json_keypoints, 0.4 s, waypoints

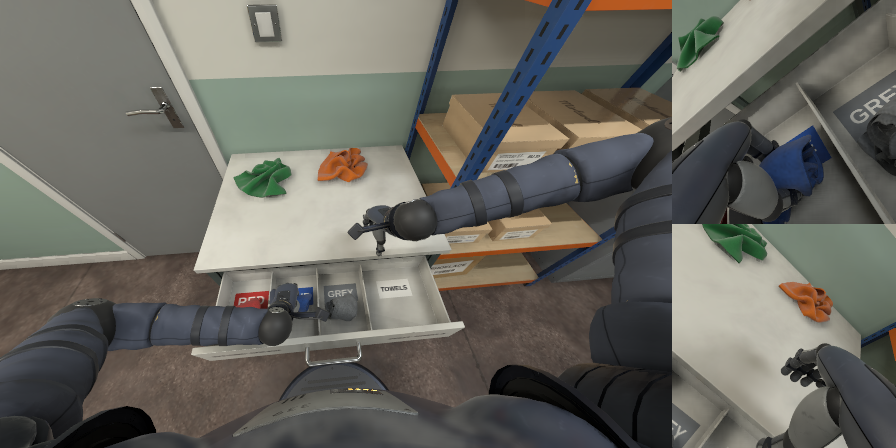R 461 -138 903, 0 -1 -100, 99 14 0, 76, tips 15 1 124, 21 92 125, 4 92 126, -12 93 122, -28 95 107. L 363 99 709, 1 0 -100, -100 -4 -1, 11, tips 15 -29 125, 21 -56 126, 4 -55 126, -13 -48 122, -27 -49 110. Base. Head -5 52. Camera 125 -6 1405, 61 -5 -79, -9 -100 0
{"right": {"points": [461.1, -137.4, 1023.0, 413.1, -144.9, 903.2, 508.4, -131.2, 902.8], "thumb": [15.1, 0.8, 124.3], "index": [21.2, 92.0, 125.3], "middle": [3.8, 92.3, 125.7], "ring": [-12.4, 92.6, 121.8], "little": [-27.9, 94.5, 107.2]}, "left": {"points": [361.9, 99.4, 829.1, 347.3, 98.3, 709.0, 378.2, 99.4, 709.2], "thumb": [15.5, -29.4, 125.1], "index": [21.5, -55.6, 126.5], "middle": [4.3, -55.1, 125.7], "ring": [-12.6, -48.1, 122.0], "little": [-27.1, -49.0, 109.6]}, "base": [0.0, 0.0, 0.000], "head": [-0.088, 0.907]}

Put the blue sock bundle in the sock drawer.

{"right": {"points": [461.6, -137.8, 1022.8, 413.2, -145.2, 903.2, 508.7, -131.6, 902.5], "thumb": [15.2, 0.9, 124.4], "index": [21.2, 92.2, 125.3], "middle": [3.7, 92.5, 125.7], "ring": [-12.5, 92.8, 121.8], "little": [-27.9, 93.8, 106.9]}, "left": {"points": [358.0, 99.6, 818.6, 348.7, 98.7, 698.5, 368.7, 99.4, 698.6], "thumb": [14.9, -34.2, 124.2], "index": [21.3, -52.0, 125.0], "middle": [3.6, -54.1, 125.2], "ring": [-12.4, -48.2, 121.6], "little": [-27.2, -49.9, 109.6]}, "base": [1.1, 0.0, 0.000], "head": [-0.086, 0.907]}
